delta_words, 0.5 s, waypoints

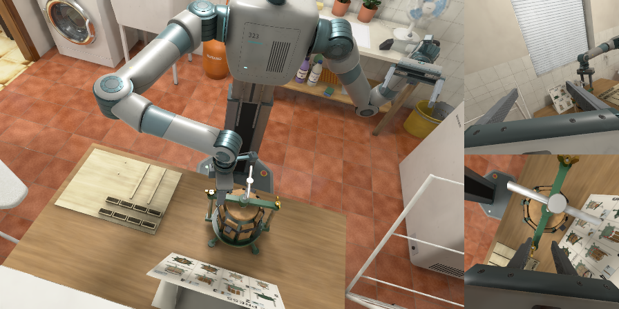R 49 856 473, 0 100 0, 9 0 -100, 52. L 604 542 679, -54 7 -84, -82 16 55, 128. Base. Camera 1148, 8 80 60, 99 -11 0

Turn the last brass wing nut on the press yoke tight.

R left 29 away 21 tipaway 0 L right 0 tipaway 0 B500500500
